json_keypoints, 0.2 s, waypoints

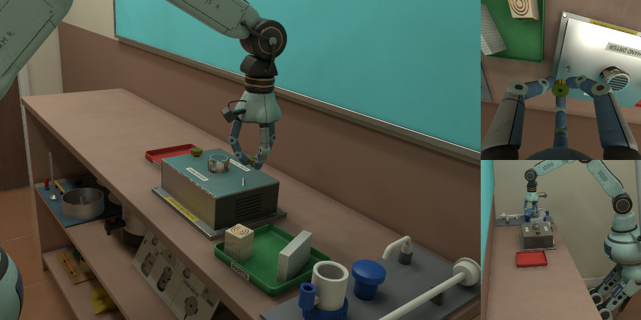R 511 -128 151, 1 0 -100, 30 95 0, 21, tips 0 -19 146, 15 9 145, -16 9 145. Base. Camera -60 -831 502, 56 74 -36, 81 -58 6
{"arm": {"points": [509.9, -127.1, 270.8, 505.1, -147.1, 150.8, 517.4, -108.2, 150.8], "thumb": [0.0, -18.7, 145.8], "index": [15.3, 8.8, 145.4], "middle": [-16.3, 9.2, 145.4]}, "base": [0.0, 0.0, 0.000]}

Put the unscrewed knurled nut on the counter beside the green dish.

{"arm": {"points": [545.7, -163.8, 272.8, 537.6, -173.2, 152.7, 555.8, -154.7, 152.9], "thumb": [0.0, -3.8, 138.5], "index": [-2.7, -1.1, 134.5], "middle": [0.0, -1.5, 136.3]}, "base": [-0.5, -0.1, 0.000]}
